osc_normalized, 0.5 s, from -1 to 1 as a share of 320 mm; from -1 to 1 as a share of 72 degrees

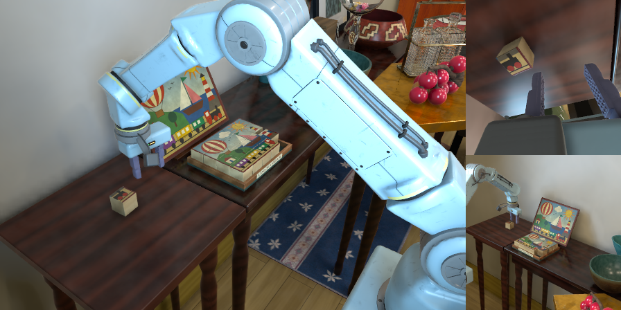R 652 72 83, 0 0 -100, -18 -98 1, 48. Base. Camera 104 513 595, 47 -68 -57, -82 -58 1

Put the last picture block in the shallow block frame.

[0.044, 0.170, -0.040, 0.005, 0.003, 0.176, -0.35, 0.000, 0.000, 0.000]
